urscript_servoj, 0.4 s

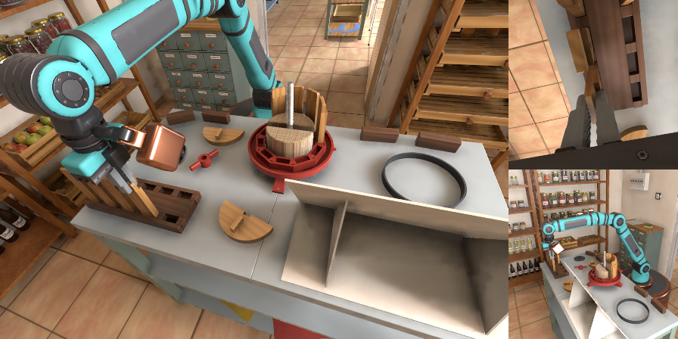R joints 27 27 66 0 87 -93, 830 -392 140, -1 0 -100, -91 41 1, 8. Camera 1179 -123 508, -68 0 -74, 11 99 -10
servoj([0.4698, 0.4723, 1.1446, -0.0039, 1.5261, -1.6184])
rq_move(237)

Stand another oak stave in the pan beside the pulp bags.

servoj([0.4658, 0.4771, 1.0647, -0.0034, 1.6025, -1.5972])
rq_move(255)
